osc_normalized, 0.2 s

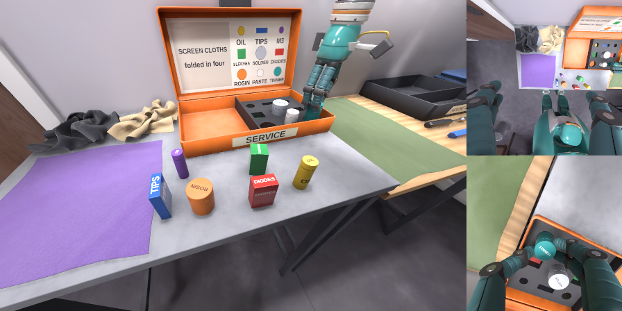R 494 -315 69, 1 0 -100, -50 87 0, 26, tips 0 -22 146, 12 21 146, -12 21 147. L 484 148 469, 0 0 -100, 0 -100 0, 126, tips 0 75 145, 12 -74 147, -12 -74 147. Base. Head -15 42. Camera 189 -22 227, 72 -19 -67, -26 -97 0

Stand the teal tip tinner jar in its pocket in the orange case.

[0.000, 0.000, -0.041, 0.000, 0.000, 0.000, 0.82, 0.000, 0.000, 0.000, 0.000, 0.000, 0.000, 0.000, 0.000, 0.000, 0.000, 0.000, 0.000, 0.000, 0.000, 0.000, -1.00, 0.000, 0.000, 0.000, 0.000, 0.000, 0.000, 0.000, 0.000, 0.000, 0.000, 0.000, 0.000, 0.000, 0.000]
